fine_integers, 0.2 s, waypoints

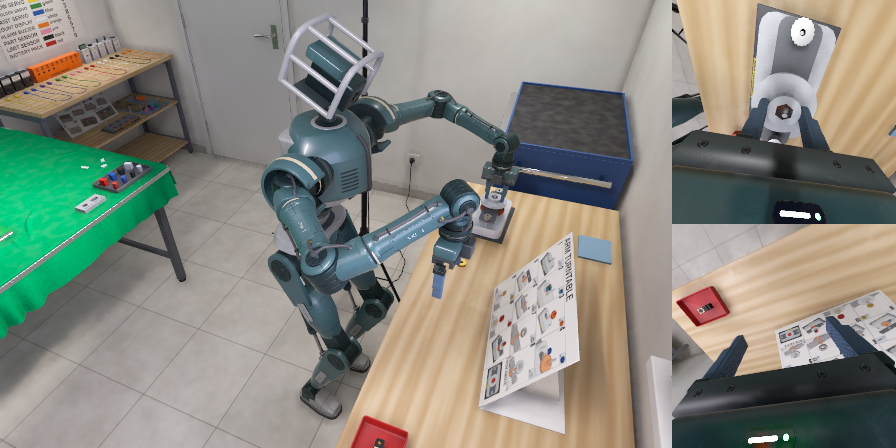R 487 -251 316, 0 0 -100, 0 100 0, 110. L 444 416 112, -1 0 -100, 100 4 -1, 43. Base. Camera 669 -992 1037, -42 67 -61, 86 51 -3
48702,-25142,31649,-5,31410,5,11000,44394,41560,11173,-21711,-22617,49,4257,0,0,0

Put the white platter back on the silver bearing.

48695,-25157,31651,-4,31408,7,11000,44401,41566,10149,-21708,-22621,66,3196,-2,-6,4
